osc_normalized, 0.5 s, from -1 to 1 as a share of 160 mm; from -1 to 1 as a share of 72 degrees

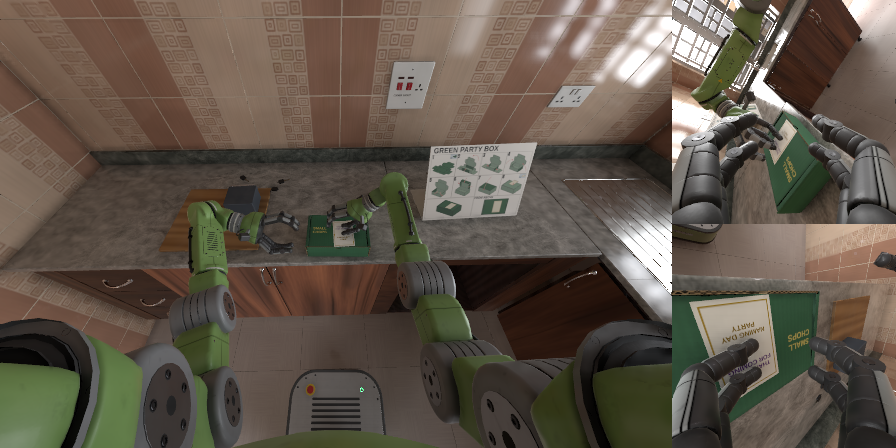R 611 -4 985, 1 66 -75, 0 75 66, 54, tips 18 -35 146, 18 36 146, -18 36 146, -18 -35 146. L 505 138 1064, -8 -95 -31, -50 31 -81, 60, tips 18 38 147, 18 -38 147, -18 -38 147, -18 38 147. Base. Head 0 52. Camera 109 1 1635, 61 0 -79, 0 -100 0

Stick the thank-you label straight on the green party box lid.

[-0.210, -0.015, 0.000, 0.000, 0.000, 0.000, 0.01, 0.009, 0.002, 0.000, 0.000, 0.000, 0.000, 0.000, 0.000, 0.000, 0.000, -0.006, 0.005, 0.000, 0.000, 0.000, 0.000, 0.000, 0.000, 0.05, 0.000, 0.000, 0.000, 0.000, 0.000, 0.000, 0.000, 0.000, 0.000, 0.000, 0.000, 0.000, 0.000, 0.000, 0.000, 0.000, 0.000]
